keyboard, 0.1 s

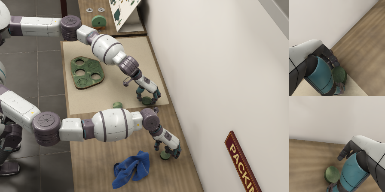R 261 1415 885, 0 100 -1, 92 -1 -40, 54, tips 21 7 153, 21 109 155, 9 54 93. L 163 1423 1227, 3 100 0, -99 3 13, 50, tips 21 -22 153, 30 -92 155, 5 -93 154. Base. Camera 1456, 8 75 66, 99 -10 0

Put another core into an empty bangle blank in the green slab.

L> a17 r7 w8 x15 thumb 0 1 0
